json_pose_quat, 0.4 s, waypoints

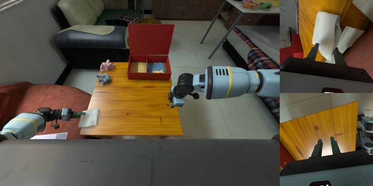R 463 -202 678, 0 1 -100, -100 2 0, 27. L 432 419 545, 16 -82 -54, -11 53 -84, 48. Base. Head 0 58. Camera 207 0 1217, 53 0 -85, 0 -100 0
{"right": {"position": [0.463, -0.202, 0.678], "rotation": [0.003, -0.701, 0.713, 0.005], "gripper": 0.027}, "left": {"position": [0.432, 0.419, 0.545], "rotation": [0.046, -0.086, 0.875, -0.475], "gripper": 0.048}, "base": [0.000, 0.000, 0.000], "head": [-0.001, 1.014]}

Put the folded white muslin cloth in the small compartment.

{"right": {"position": [0.463, -0.202, 0.677]}, "left": {"position": [0.432, 0.415, 0.545]}}
